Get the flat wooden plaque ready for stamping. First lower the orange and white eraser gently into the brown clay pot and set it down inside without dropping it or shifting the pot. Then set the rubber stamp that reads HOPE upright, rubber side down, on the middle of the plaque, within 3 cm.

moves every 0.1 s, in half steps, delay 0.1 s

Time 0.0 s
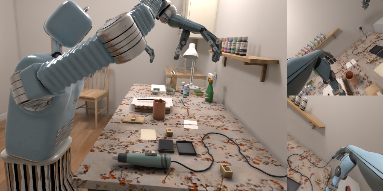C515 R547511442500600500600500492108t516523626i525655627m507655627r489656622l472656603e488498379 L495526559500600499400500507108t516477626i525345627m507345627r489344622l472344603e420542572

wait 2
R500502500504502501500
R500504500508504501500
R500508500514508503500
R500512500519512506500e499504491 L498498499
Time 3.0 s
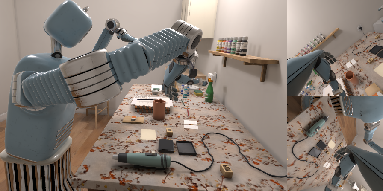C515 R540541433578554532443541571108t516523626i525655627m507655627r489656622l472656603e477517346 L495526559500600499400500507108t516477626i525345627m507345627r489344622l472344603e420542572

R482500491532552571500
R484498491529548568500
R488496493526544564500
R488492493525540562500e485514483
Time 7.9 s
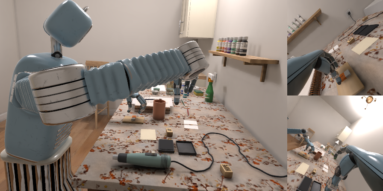C515 R532538429501594535517465592108t516523626i525655627m506695615r489574611l476588622e468522337 L490598547500600500400500507045t516443628i525382627m506381627r489379622l472376606e391591545

Rr500496497l502495499 L500500500
Rr500496497l502495498 L500502500501500498500
Rr500496496l502495498
Rr500496496l502495498 L497506501
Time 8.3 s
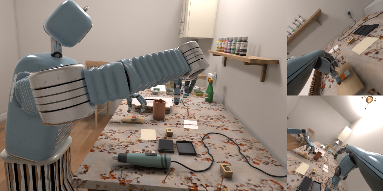C515 R532538429501594535517465592108t516523626i525655627m506695615r489569608l478583621e468522337 L490598547500600500400500507047t516443628i525380627m506380627r489379622l472376606e391591545

Rr501496496l502495498 L499508502
Rr501496496l502495498 L499510502
Rr501497496l502495498 L499510502
Rr501497496l502495498 L499512504500498500500
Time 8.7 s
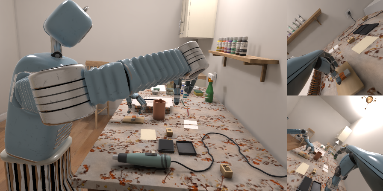C515 R532538429501594535517465592108t516523626i525655627m506695615r489564603l480576618e468522337 L490600548500600500400500507047t516443628i525380627m506380627r489379622l472376606e390592544

Rr501497496l503495498 L499512504
Rr501497496l503496497 L499510502
Rr501497496l503496497 L499510502
Rr501497496l503496497 L499510502
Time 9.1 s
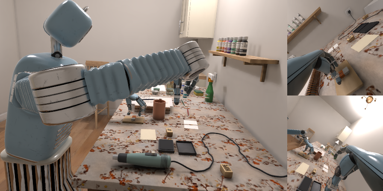C515 R532538429501594535517465592108t516523626i525655627m506695615r491561598l482570615e468522337 L490603548500600500400500506047t516443628i525380627m506380627r489379622l472376606e389593542

Rr500497496l503496497 L500510500
Rr500497496l503496497 L500510500
Rr500498496l503496497 L498510499
Rr500498496l503496497 L498510499
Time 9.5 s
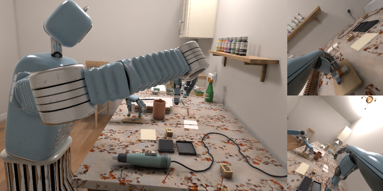C515 R532538429501594535517465592108t516523626i525655627m506695615r491557593l483565612e468522337 L490605548500600500400500506047t516443628i525380627m506380627r489379622l472376606e389594541

Rr500498496l503496497 L500510500
Rr500498496l503496497 L500512500
Rr500498496l503496496 L500512500
Rr500498496l504496496 L500500500
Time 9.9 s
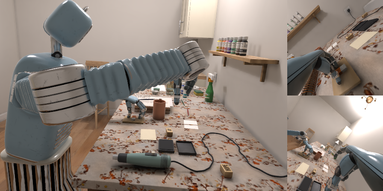C515 R532538429501594535517465592108t516523626i525655627m506695615r491555587l484559608e468522337 L490607548501600500400501506047t516443628i525380627m506380627r489379622l472376606e388595539

Rr500498496l504497496
Rr500498496l504497496 L500500500
Rr500498496
Rr500499496l503499497
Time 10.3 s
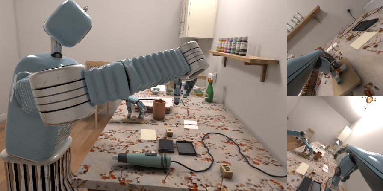C515 R532538429501594535517465592108t516523626i525655627m506695615r491552582l484554604e468522337 L490607548500600500400500506047t516443628i525379627m506380627r489379622l472376606e388595540

Rr500499496l503499498 Lt500499499
Rr500499496l503500498
Rr500499496l503500498
Rr500499496 L498498499t500502500
